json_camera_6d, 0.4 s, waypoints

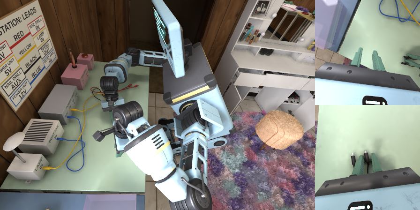R -227 82 874, 4 91 41, -90 21 -37, 22. L -153 174 624, -31 70 65, -31 -71 63, 30. Base. Camera 729, 14 -68 -72
{"right": {"position": [-0.227, 0.082, 0.874], "rotation": [0.423, 0.353, -0.834, -0.905, 0.209, -0.371], "gripper": 0.022}, "left": {"position": [-0.153, 0.174, 0.624], "rotation": [-0.900, 0.006, -0.435, -0.308, -0.715, 0.628], "gripper": 0.030}, "base": [0.000, 0.000, 0.000]}

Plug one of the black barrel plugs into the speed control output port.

{"right": {"position": [-0.225, 0.084, 0.876], "rotation": [0.422, 0.357, -0.834, -0.905, 0.216, -0.366], "gripper": 0.000}, "left": {"position": [-0.154, 0.174, 0.624], "rotation": [-0.900, 0.006, -0.435, -0.308, -0.715, 0.628], "gripper": 0.030}, "base": [0.000, 0.000, 0.000]}
